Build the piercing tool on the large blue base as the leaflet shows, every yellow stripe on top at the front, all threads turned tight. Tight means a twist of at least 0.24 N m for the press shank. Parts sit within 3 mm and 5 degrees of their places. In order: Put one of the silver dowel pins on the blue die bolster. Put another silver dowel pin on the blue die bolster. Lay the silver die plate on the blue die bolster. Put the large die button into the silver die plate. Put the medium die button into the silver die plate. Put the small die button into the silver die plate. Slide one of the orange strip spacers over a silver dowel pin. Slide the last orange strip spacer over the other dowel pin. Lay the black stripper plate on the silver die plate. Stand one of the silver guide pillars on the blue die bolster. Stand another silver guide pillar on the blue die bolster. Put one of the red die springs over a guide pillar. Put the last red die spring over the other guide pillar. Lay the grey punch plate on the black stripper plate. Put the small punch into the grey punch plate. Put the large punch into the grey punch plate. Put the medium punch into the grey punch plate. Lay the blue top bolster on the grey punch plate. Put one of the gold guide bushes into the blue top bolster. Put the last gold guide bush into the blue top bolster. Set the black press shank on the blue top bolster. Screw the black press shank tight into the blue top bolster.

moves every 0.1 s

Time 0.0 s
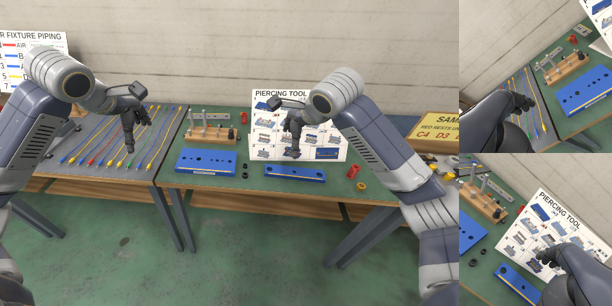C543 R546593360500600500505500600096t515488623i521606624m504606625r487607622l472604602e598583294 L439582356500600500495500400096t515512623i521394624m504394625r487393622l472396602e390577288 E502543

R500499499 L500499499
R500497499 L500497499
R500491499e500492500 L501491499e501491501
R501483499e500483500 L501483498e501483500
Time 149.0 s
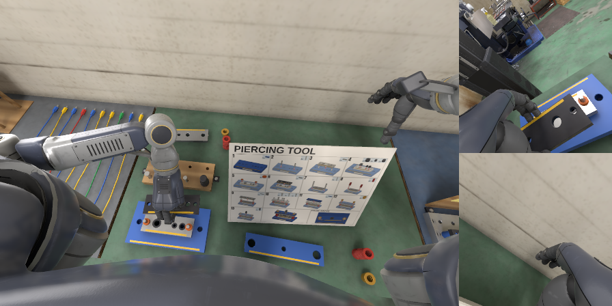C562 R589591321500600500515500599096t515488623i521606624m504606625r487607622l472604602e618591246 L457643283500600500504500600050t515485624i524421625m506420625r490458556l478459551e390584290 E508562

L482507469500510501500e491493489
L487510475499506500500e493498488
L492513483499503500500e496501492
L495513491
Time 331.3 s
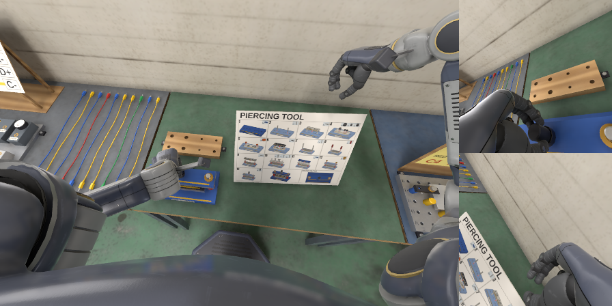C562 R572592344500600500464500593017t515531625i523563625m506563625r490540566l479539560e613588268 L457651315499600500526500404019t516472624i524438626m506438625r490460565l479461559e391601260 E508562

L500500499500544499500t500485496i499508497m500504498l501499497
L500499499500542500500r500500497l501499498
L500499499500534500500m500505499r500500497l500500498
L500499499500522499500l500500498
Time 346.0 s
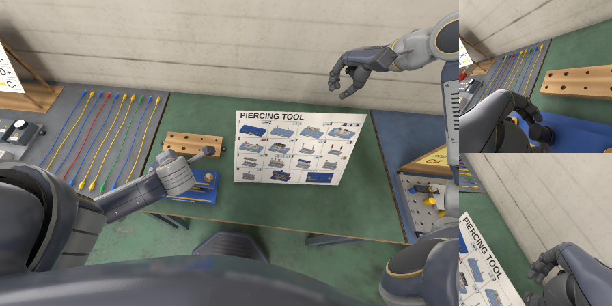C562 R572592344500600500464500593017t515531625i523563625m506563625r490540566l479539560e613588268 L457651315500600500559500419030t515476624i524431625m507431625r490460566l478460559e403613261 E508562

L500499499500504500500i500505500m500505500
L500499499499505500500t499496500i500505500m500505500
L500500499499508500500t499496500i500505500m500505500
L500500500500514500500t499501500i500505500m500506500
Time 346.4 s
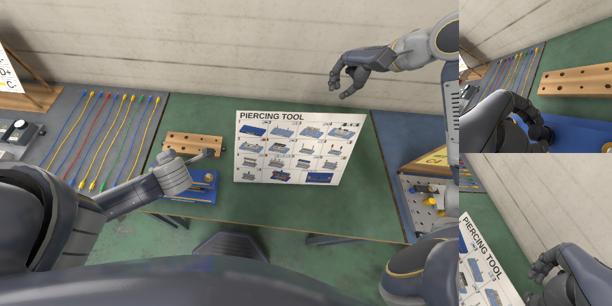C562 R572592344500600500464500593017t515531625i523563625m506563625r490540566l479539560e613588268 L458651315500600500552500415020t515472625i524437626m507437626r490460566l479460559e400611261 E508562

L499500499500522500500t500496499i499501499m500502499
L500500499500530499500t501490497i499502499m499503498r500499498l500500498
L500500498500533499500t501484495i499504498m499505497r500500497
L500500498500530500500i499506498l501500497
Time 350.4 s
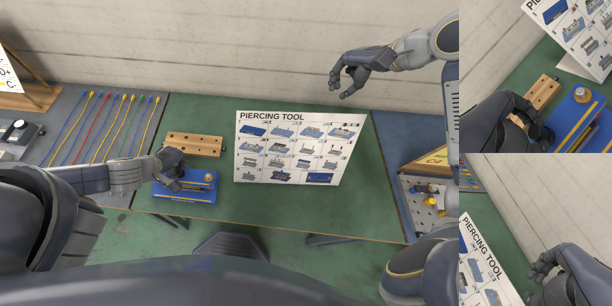C562 R572592344500600500464500593017t515531625i523563625m506563625r490540566l479539560e613588268 L458651315500600500460499408018t516471624i524439625m506439626r490460559l479461554e377570268 E508562

L500499499500498499500t500498499i500501499m500502499r500500501l501500500
L500499499500495500500t500501500i500499500m499499500l501500501
L500499498500489500500t500502500i500498500m500498500e503515497
L500499498500483500500t500503500i500497500m500497500r500500501l500500501
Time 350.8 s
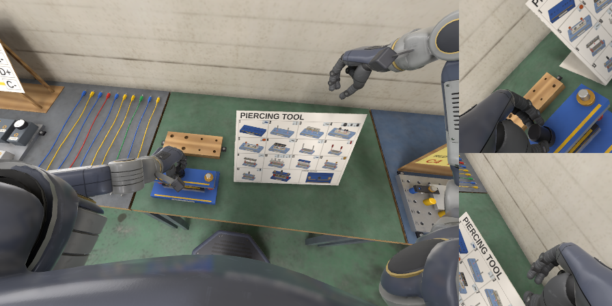C562 R572592344500600500464500593017t515531625i523563625m506563625r490540566l479539560e613588268 L458651315500600500468500405021t516473624i524437625m505437626r490460560l480461554e378573267 E508562

L500500499500475500500t500504500i500496500m500496500
L500500499501466500500i500494500m500492499r500500502l500500502
L499499499501458500500t499501500i500495500m500494500r500499504l500500503
L499499499500454501500m501496500
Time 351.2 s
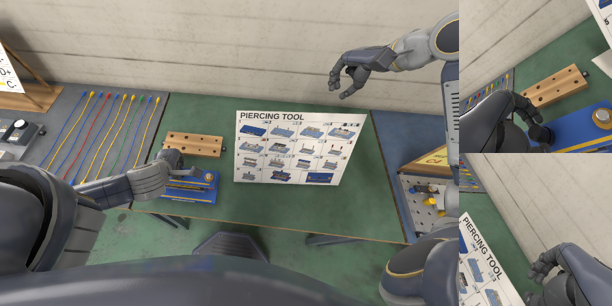C562 R572592344500600500464500593017t515531625i523563625m506563625r490540566l479539560e614588268 L458651315501600501517500401031t516477624i524431625m506430625r490460562l479461556e387596261 E508562

L500500498500460501500t499500500r500500503l500500503
L501500498500470501500
L500500499500483501500r500500502
Ll500500501
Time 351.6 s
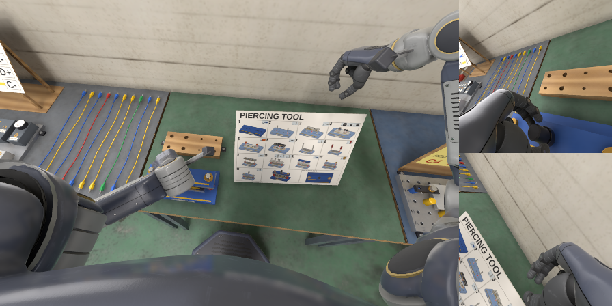C562 R572592344500600500464500593017t515531625i523563625m506563625r490540566l479539560e613588268 L457651315500600501559501419032t515477624i524430625m506429626r491460565l479461559e403614259 E508562

L499500498
hold
Lt500496500i500504500m500505500
L500500499499501500500t500495500
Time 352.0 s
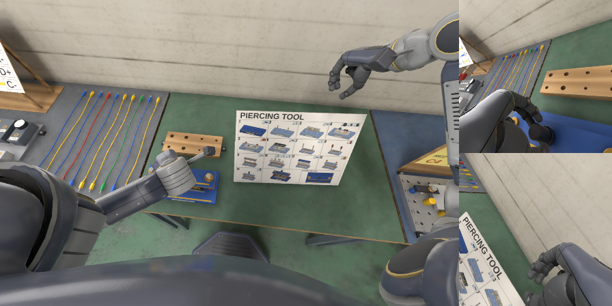C562 R572592344500600500464500593017t515531625i523563625m506563625r490540566l479539560e613588268 L458651315500600501559501419031t515476624i524431625m506430626r491460566l479461560e404614260 E508562

L500500499499503500500i500504500m500506500
L499500499500505500500t500496500i500505500m500506500
L499500499500506500500t500496500m500506500
L499500499500511500500t500501500i500505500m500501499
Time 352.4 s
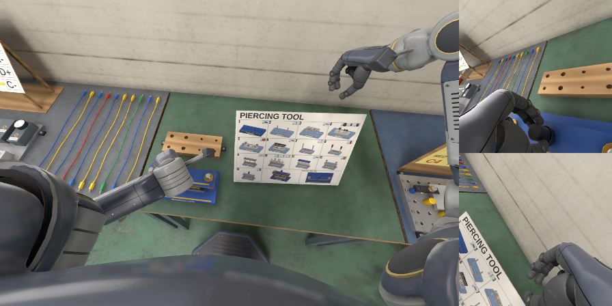C562 R572592344500600500464500593017t515531625i523563625m506563625r490540566l479539560e613588268 L457651315500600500554500416020t515472625i524436625m507437626r491460566l479461560e401612260 E508562

L499500499500517500500t500498500i500501500m500502499
L499500499500525500500t500492498i499503499m500504498r500500498l500499499
L500500498500533499500t500486496i499504498m500506498r500500497l501500497
L500500498500541499500t500485496i499506498m499507498
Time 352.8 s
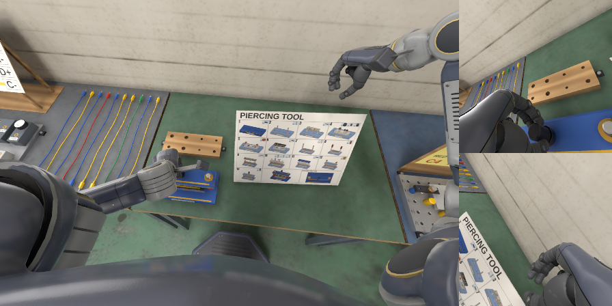C562 R572592344500600500464500593017t515531625i523563625m506563625r490540566l479539560e613588268 L457651315500600500520500402019t516471624i524437625m507438625r491459565l479461558e388598262 E508562

L500500499500544500500r499500497l501499497
L500499499500538500500m500507497r499500497l501500497
L500499499500529499500t499487496i499507498m500507497
L500499499500516499500r500500497l500500498
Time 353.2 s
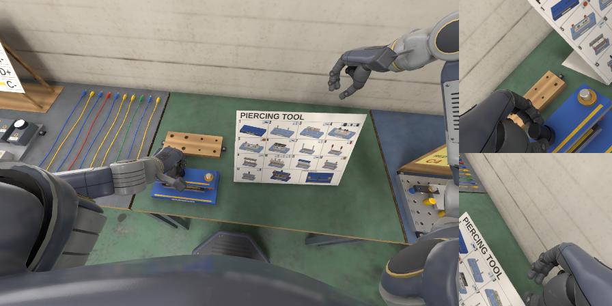C562 R572592344500600500464500593017t515531625i523563625m506563625r490540566l479539560e613588268 L457651315499600500464500407018t517470624i524437625m506438625r490460561l479461555e378572267 E508562

hold
Lt498492498i499504499m500505499r500499497l500500498
Lr500499497l500499498
Lt498494498i499503499m500504498r500500498
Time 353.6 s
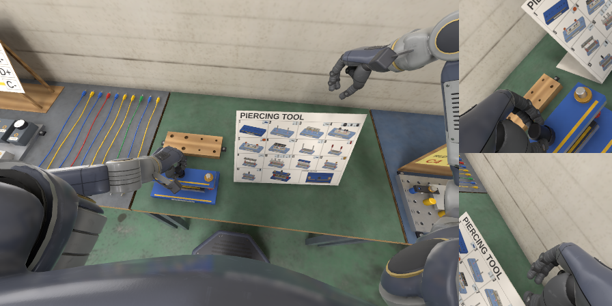C562 R572592344500600500464500593017t515531625i523563625m506563625r490540566l479539560e613588268 L457651315500600500460500408018t516470624i524437625m506438626r490459558l479460553e377570267 E508562

L500500499500499500500t500498499i500501499m500502499r500500501l500500501
L500500499500496500500t500501500i500499500m500499500
L500499498500490500500t500502500i500498500m500498500r500500502
L500499498500483500500t500503500i500497500m500497500e506526493
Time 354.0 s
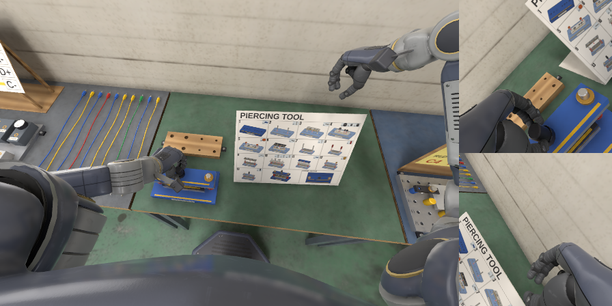C562 R572592344500600500464500593017t515531625i523563625m506563625r490540566l479539560e613588268 L457651315500600500467500405021t516472624i524435625m506437626r490459559l478460553e378574265 E508562

L500500499500474500500t500504500i500496500m500496500
L500500499500466500500i500495500m500494500r500500502l500500502
L500500499500458500500t499502500r500500504l500500503
L500500499500453501500r500500504l500500503
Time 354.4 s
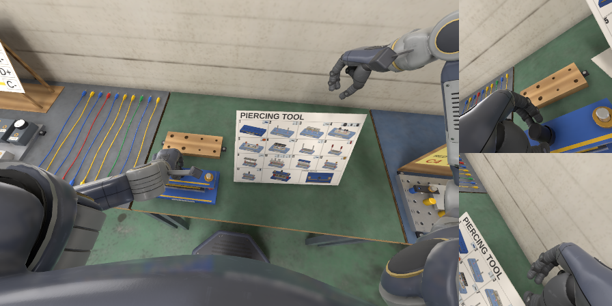C562 R572592344500600500464500593017t515531625i523563625m506563625r490540566l479539560e614588268 L458651315501600500517500401031t516476624i524430625m506431625r490460561l478460555e387596260 E508562

L500500499500459501500t499501500r500500504l500500503
L501499499500470501500r500500502
L500500499500484501500r500500502
Ll501500501
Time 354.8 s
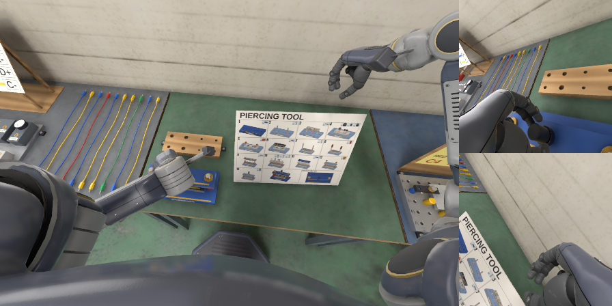C562 R572592344500600500464500593017t515531625i523563625m506563625r490540566l479539560e613588268 L457651315500600500559500419032t515477624i524430625m506430626r490460565l478460558e403614259 E508562

hold
L499500498500500500500
Ll500501501
Lt500496500i500504500m500505500
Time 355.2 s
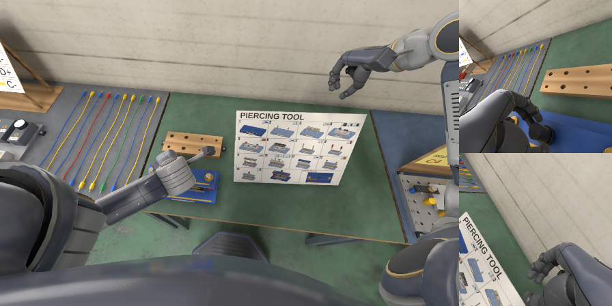C562 R572592344500600500464500593017t515531625i523563625m506563625r490540566l479539560e613588268 L457651315500600500560500420032t515477624i524430625m506430626r490460566l479461559e404614259 E508562

L501499500500502500500t500495500l500500501
L500499500500503500500i500505500m500505500
L499499499500504500500t500496500i500505500m500506500
L499500498500506500500t500496500i500505500m500505500
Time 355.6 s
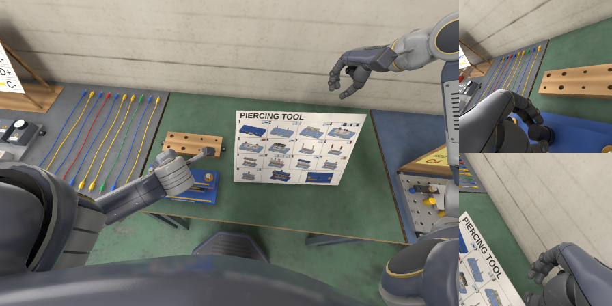C562 R572592344500600500464500593017t515531625i523563625m506563625r490540566l479539560e613588268 L457651315500600500556500417022t516472624i524435625m506436626r490460566l479461560e402613259 E508562

L500500499500511500500t499501500i500505500m500506500
L500500499500517500500t500498500i499501500m500502499
L500500499500526500500t500492498i499503499m500504498r500500499l500500498
L500500498500533499500t501485496i499505498m500505497r500500497l501500497
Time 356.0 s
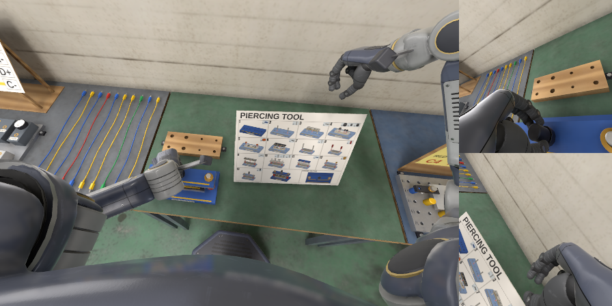C562 R572592344500600500464500593017t515531625i523563625m506563625r490540566l479539560e613588268 L458651315499600500532500405019t516472625i524437626m506438626r490460566l479461559e393604261 E508562

L500500499500540499500t501485495i499506498m500506497
L500499499500544500500t500485496i499507498m500507497r500500497l501499497
L500499499500539500500r500500497e476436516
L500499499500529499500l500500498
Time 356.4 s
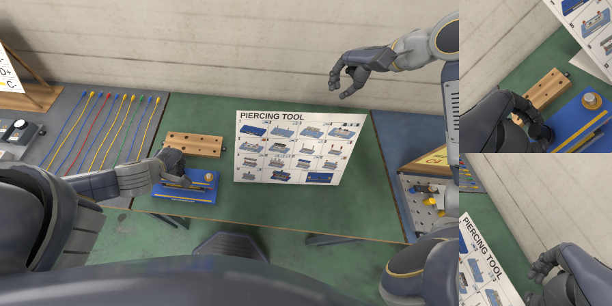C562 R572592344500600500464500593017t515531625i523563625m506563625r490540566l479539560e614588268 L458652315499600499473499404018t516470624i524437625m506438625r490460562l479460556e379577265 E508562

L500499499500515499500t499486496r500500497l500500498
hold
L501499499501501500500t499490497i499505498m500505498r500499497l500499498
Ll500499498
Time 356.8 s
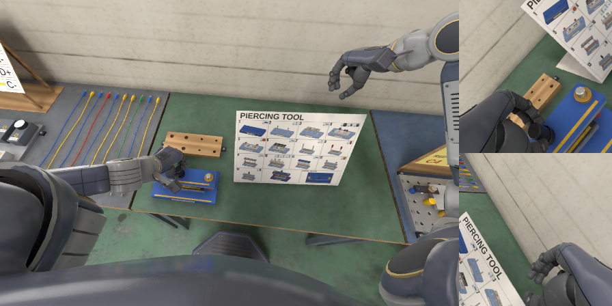C562 R572592344500600500464500593017t515531625i523563625m506563625r490540566l479539560e613588268 L457652315500600500460500408018t516470624i524437625m506438625r490460559l479460553e377571267 E508562

Lt499490497l500499498
L500499499t499492498i499504499m500504499
L500499499500498500500t500497500i500501500m500501500l500500501
L500499499500495500500t500501500i500499500m500499500r500500501
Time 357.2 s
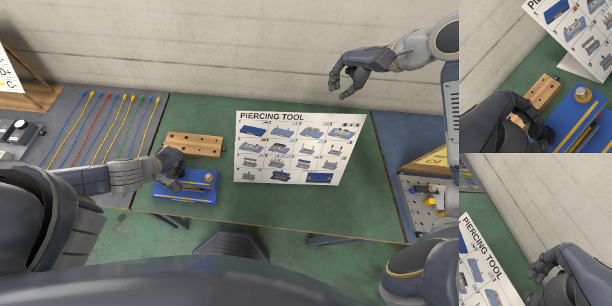C562 R572592344500600500464500593017t515531625i523563625m506563625r490540566l479539560e613588268 L458652315500600500462500408019t516471625i524437625m506438626r490459557l478459552e377571267 E508562

L500499499500489500500t500502500i500498500m500498500
L500499499500483500500t500503500i500497500m500497500e506527492
L500500499500475500500t500504500i500496500m500496500
L500500499500466500500t500504500i500495500m500494500r500500502l500500502
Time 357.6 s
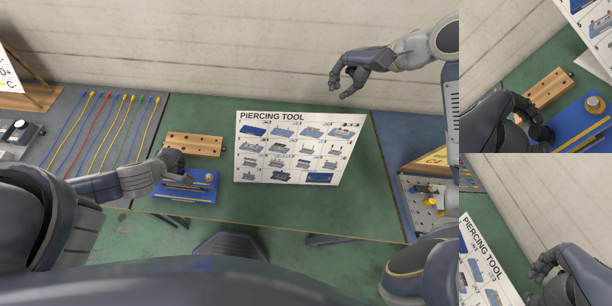C562 R572592344500600500464500593017t515531625i523563625m506563625r490540566l479539560e613588268 L458651315500600500492500400027t516475625i524433625m506434626r491459558l478459553e380583263 E508562

L500500499500458500500r500500504
L500500498500454500500t499501500l501502503
L500500498500459501500r499500504l501502504
L500499498500470501500l500501502
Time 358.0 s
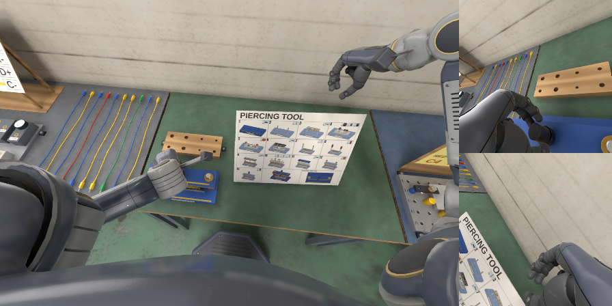C562 R572592344500600500464500593017t515531625i523563625m506563625r490540566l479539560e613588268 L457651315501600500552500414032t515477625i524430625m506430626r490459563l479461557e398610259 E508562

L500500499500484501500l500500502
Lr500500502l500500502
L499500499500499500500
hold
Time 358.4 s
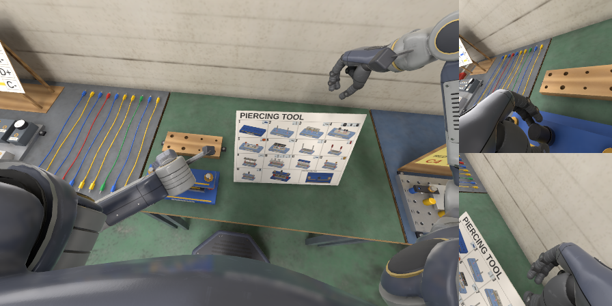C562 R572592344500600500464500593017t515531625i523563625m506563625r490540566l479539560e613588268 L458651315501600500560500420032t515477625i524430625m506430626r490459566l479461559e404615258 E508562

Lt500495500i500504500m500505500r500501501
L500500499500502500500t500494500i500505500m500506500
L500500499500503500500t500494500m500506500
L499500498500504500500t500495500i500505500m500506500
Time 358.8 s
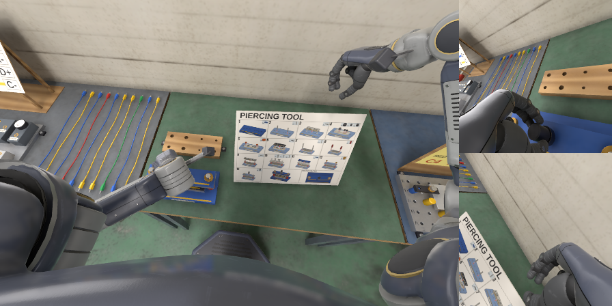C562 R572592344500600500464500593017t515531625i523563625m506563625r490540566l479539560e613588268 L458651315501600500557500418022t515471625i524435625m506435626r490460566l479461560e403614258 E508562

L499500499500506500500t500500499i500505500m500506499
L499500499500511500500i500505500m500501499
L499500499500517500500t500494498i499501499m500503498r500500499
L500500498500526500500t500487497i499502499m500504498r500500497l500500498
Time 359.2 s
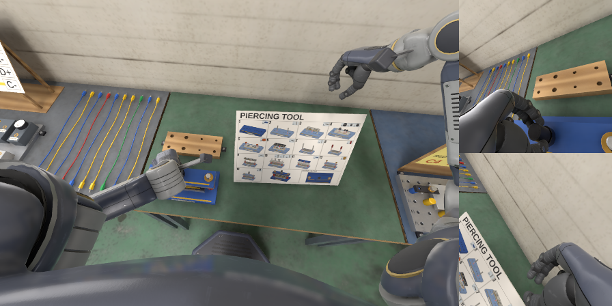C562 R572592344500600500464500593017t515531625i523563625m506563625r490540566l479539560e613588268 L457652315500600500538500408019t516471624i524437625m506438625r490460566l479461559e397608259 E508562

L500499498500533500500t500486497i499503498l501500497
L499499499500540500500i499505498m500505498r500500497
L500500500500545500500t500487497i499506498m500506498r500500497l501499497
L500499499500539499500t500486496i499507498m500507497r500500497e475435516
